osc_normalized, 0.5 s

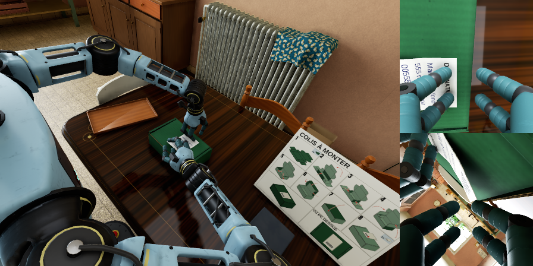R 433 30 118, 24 92 -32, -69 -7 -72, 13, tips 18 -15 131, 19 14 131, -19 15 131, -19 -16 131. L 567 47 92, 13 0 -99, 99 6 13, 28, tips 18 19 131, 19 -25 132, -19 -24 132, -19 19 131. Base. Camera 125 -350 715, 53 44 -72, 73 -67 13

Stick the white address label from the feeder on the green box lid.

[-0.003, -0.003, -0.001, 0.000, 0.000, 0.000, 0.74, 0.000, 0.000, 0.000, 0.000, 0.000, 0.000, 0.000, 0.000, 0.000, 0.000, 0.000, 0.000, -0.002, 0.000, 0.001, 0.000, 0.000, 0.000, 0.58, 0.000, 0.000, 0.000, 0.000, 0.026, -0.006, 0.000, 0.021, -0.005, 0.000, 0.000, 0.000, 0.000, 0.000, 0.000]
